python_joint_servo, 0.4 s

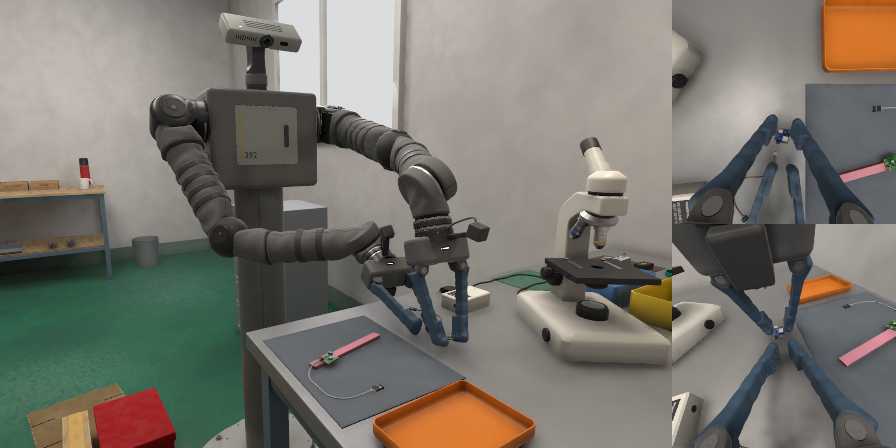R joints 35 -9 -52 67 120 74 49, 707 71 842, 92 -10 -39, -11 -99 0, 14. L joints 78 2 -87 34 -130 76 6, 775 71 848, 32 -4 -95, -11 -99 0, 21. Camera 1241 -382 1150, -87 46 -19, 47 88 0
right.servo_j([0.607, -0.165, -0.899, 1.163, 2.094, 1.291, 0.863])
right.gripper.move(0.014)
left.servo_j([1.354, 0.043, -1.510, 0.590, -2.261, 1.323, 0.113])
left.gripper.move(0.021)

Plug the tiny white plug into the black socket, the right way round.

right.servo_j([0.638, -0.203, -0.891, 1.082, 2.093, 1.260, 0.896])
left.gripper.move(0.012)
